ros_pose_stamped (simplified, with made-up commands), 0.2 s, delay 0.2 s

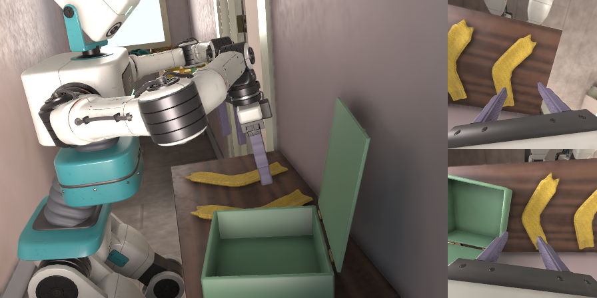R 434 -207 135, 16 -4 -99, 13 99 -2, 79. L 408 110 114, 5 4 -100, -37 93 2, 85. Base. Camera 278 -1059 532, 8 93 -36, 99 -12 -10
right_pose: {position: {x: 0.4343, y: -0.2074, z: 0.1348}, orientation: {x: 0.065, y: 0.995, z: -0.016, w: 0.080}}
right_gripper: {position: 0.0794}
left_pose: {position: {x: 0.4076, y: 0.1102, z: 0.1140}, orientation: {x: -0.188, y: 0.982, z: 0.015, w: 0.028}}
left_gripper: {position: 0.0846}
base: {forward: 0.0000, left: 0.0000, turn_left: 0.000}

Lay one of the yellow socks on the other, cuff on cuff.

right_pose: {position: {x: 0.4861, y: -0.1417, z: 0.1257}, orientation: {x: 0.128, y: 0.978, z: -0.030, w: 0.164}}
right_gripper: {position: 0.0504}
left_pose: {position: {x: 0.3287, y: 0.0536, z: 0.1158}, orientation: {x: -0.375, y: 0.925, z: 0.029, w: 0.048}}
left_gripper: {position: 0.0596}
base: {forward: -0.0001, left: 0.0000, turn_left: 0.000}
